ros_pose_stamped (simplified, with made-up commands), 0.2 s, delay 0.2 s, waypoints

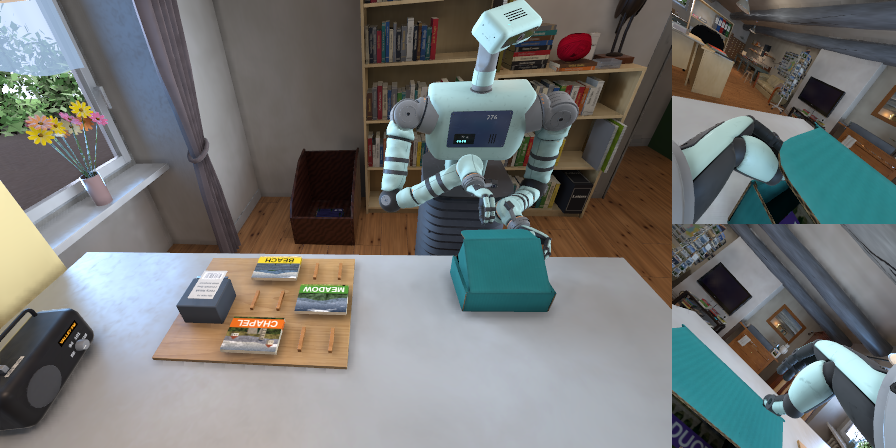R 423 -3 948, 64 7 -76, 76 9 64, 31, tips 13 18 104, 18 62 105, 4 62 105. L 447 147 847, 94 -25 -24, -26 -97 0, 2, tips 12 -29 105, 16 -43 105, 3 -43 106. Base. Camera 1234 -242 1494, -80 -20 -57, -18 98 -8
right_pose: {position: {x: 0.4233, y: -0.0032, z: 0.9477}, orientation: {x: 0.626, y: 0.700, z: 0.256, w: 0.229}}
right_gripper: {position: 0.0311}
right_thumb: {thumb_x: 0.0130, thumb_y: 0.0178, thumb_z: 0.1041}
right_index: {index_x: 0.0175, index_y: 0.0615, index_z: 0.1047}
right_middle: {middle_x: 0.0037, middle_y: 0.0615, middle_z: 0.1050}
left_pose: {position: {x: 0.4469, y: 0.1473, z: 0.8469}, orientation: {x: 0.780, y: -0.103, z: 0.612, w: 0.081}}
left_gripper: {position: 0.0020}
left_thumb: {thumb_x: 0.0121, thumb_y: -0.0286, thumb_z: 0.1046}
left_index: {index_x: 0.0164, index_y: -0.0433, index_z: 0.1048}
left_middle: {middle_x: 0.0027, middle_y: -0.0431, middle_z: 0.1056}
base: {forward: 0.0000, left: 0.0000, turn_left: 0.000}

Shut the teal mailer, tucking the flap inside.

right_pose: {position: {x: 0.4328, y: -0.0031, z: 0.9276}, orientation: {x: 0.626, y: 0.700, z: 0.256, w: 0.228}}
right_gripper: {position: 0.0316}
right_thumb: {thumb_x: 0.0131, thumb_y: 0.0175, thumb_z: 0.1041}
right_index: {index_x: 0.0175, index_y: 0.0618, index_z: 0.1047}
right_middle: {middle_x: 0.0037, middle_y: 0.0618, middle_z: 0.1049}
left_pose: {position: {x: 0.4442, y: 0.1469, z: 0.8460}, orientation: {x: 0.780, y: -0.104, z: 0.611, w: 0.082}}
left_gripper: {position: 0.0183}
left_thumb: {thumb_x: 0.0121, thumb_y: -0.0200, thumb_z: 0.1043}
left_index: {index_x: 0.0164, index_y: -0.0546, index_z: 0.1045}
left_middle: {middle_x: 0.0028, middle_y: -0.0565, middle_z: 0.1051}
base: {forward: -0.0002, left: 0.0007, turn_left: 0.000}
